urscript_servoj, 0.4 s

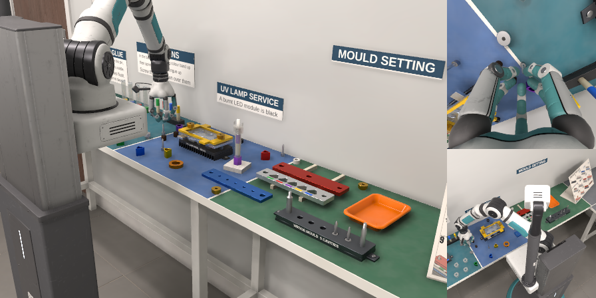R joints -36 51 86 0 43 36, 546 359 74, 0 0 -100, 100 0 0, 23, tips 0 -19 147, 18 -6 147, 11 16 147, -11 15 146, -19 -6 147. Torso joints 737. Base. Camera -470 -1050 633, 64 67 -37, 72 -69 1
servoj([-0.6361, 0.8871, 1.5048, -0.0045, 0.7480, 0.6356])
rq_move(219)
set_thumb([0.000, -0.019, 0.147])
set_index([0.018, -0.006, 0.147])
set_middle([0.011, 0.016, 0.147])
set_ring([-0.011, 0.015, 0.146])
set_little([-0.019, -0.006, 0.147])
set_torso([0.737])
set_base([0.000, 0.000, 0.0000])

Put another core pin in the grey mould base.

servoj([-0.6310, 0.9505, 1.4774, 0.0122, 0.7081, 0.6181])
rq_move(229)
set_thumb([0.000, -0.018, 0.147])
set_index([0.017, -0.006, 0.147])
set_middle([0.010, 0.014, 0.146])
set_ring([-0.011, 0.014, 0.146])
set_little([-0.017, -0.006, 0.147])
